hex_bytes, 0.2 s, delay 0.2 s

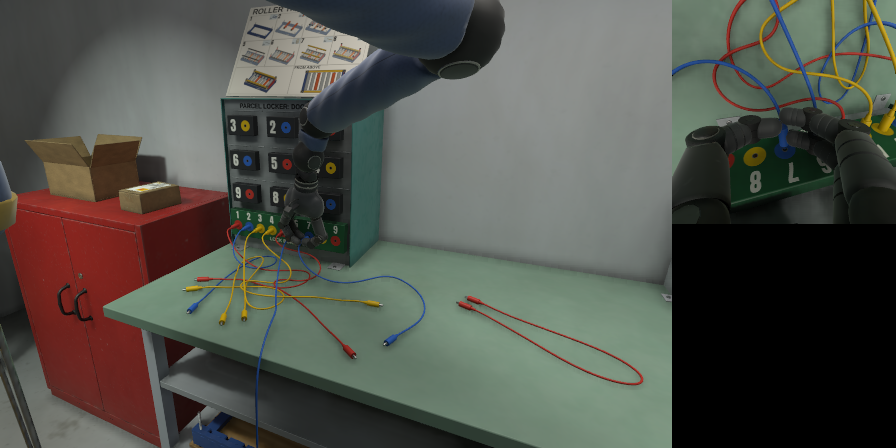R -94 389 1020, -11 96 27, -84 -23 49, 0, tips 0 -14 159, 15 4 160, -15 14 161. Base. Camera 464, 0 31 95, 100 -1 0

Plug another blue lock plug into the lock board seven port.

7938127F2800800800FFF800800800800800800800800800800800800
